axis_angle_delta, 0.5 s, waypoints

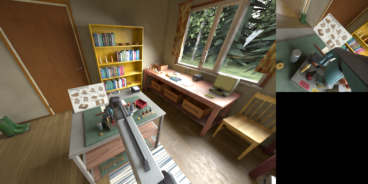R 693 -88 174, 0 0 -100, 100 9 0, 36, tips 15 22 122, 24 73 123, 7 73 123, -9 31 78, -18 32 70. Base. Camera 24 114 797, 67 -54 -51, -63 -78 0

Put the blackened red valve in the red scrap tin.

position: -0.2 -0.7 -4.3; rotation: -0.91 0.17 -0.39 0.2; gripper: 3.5; thumb: 0.0 0.1 0.0; index: 0.0 0.0 0.0; middle: 0.0 0.0 0.0; ring: 0.0 0.0 -0.1; little: 0.0 0.0 0.1
base: 0.0 0.0 0.0
